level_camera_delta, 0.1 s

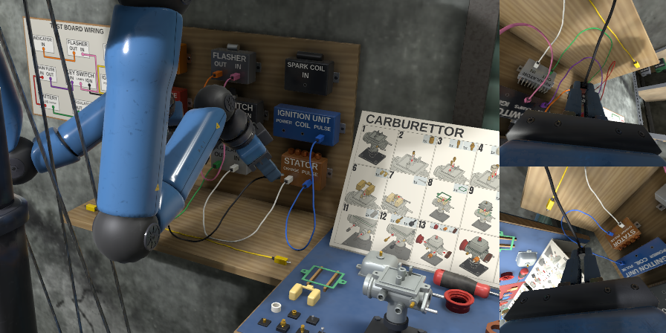R 54 468 1202, 51 75 43, -36 -27 89, 12. L -185 465 1362, 1 81 59, -99 7 -8, 12. Base. Camera 677, 1 36 93, 100 -2 0

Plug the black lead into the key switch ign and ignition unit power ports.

R500485509505484502488 L523483483499517498488 B500500500
